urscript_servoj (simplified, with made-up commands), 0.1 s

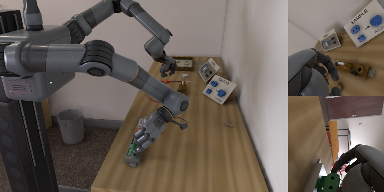R joints 96 17 -119 66 126 -115 132, 477 -137 53, -73 -9 -68, -2 -99 15, 27, tips 18 15 124, 26 71 125, 6 45 63, -14 43 56. L joints 116 77 -126 107 -111 83 -76, 519 360 152, -10 23 -97, -54 -83 -15, 3, tips 17 -32 108, 25 -60 109, 6 -44 74, -13 -40 67. Torso joints 613. Base. Camera 682 -889 592, -21 89 -40, 98 22 -2
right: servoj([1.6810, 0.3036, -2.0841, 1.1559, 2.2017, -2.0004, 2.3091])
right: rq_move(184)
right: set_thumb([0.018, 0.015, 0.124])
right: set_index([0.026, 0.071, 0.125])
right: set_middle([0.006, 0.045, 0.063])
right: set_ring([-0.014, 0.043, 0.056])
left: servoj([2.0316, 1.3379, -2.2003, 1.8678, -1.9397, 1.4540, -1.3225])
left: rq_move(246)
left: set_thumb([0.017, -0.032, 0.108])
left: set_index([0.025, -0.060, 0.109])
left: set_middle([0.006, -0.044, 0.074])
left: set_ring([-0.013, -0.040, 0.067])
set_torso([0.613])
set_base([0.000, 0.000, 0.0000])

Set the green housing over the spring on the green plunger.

right: servoj([1.6727, 0.3010, -2.0859, 1.1514, 2.1965, -1.9951, 2.3087])
right: rq_move(224)
right: set_thumb([0.019, 0.029, 0.122])
right: set_index([0.025, 0.059, 0.122])
right: set_middle([0.006, 0.046, 0.063])
right: set_ring([-0.013, 0.043, 0.056])
left: rq_move(247)
left: set_thumb([0.017, -0.033, 0.108])
left: set_middle([0.006, -0.044, 0.075])
set_base([0.000, 0.000, 0.0004])
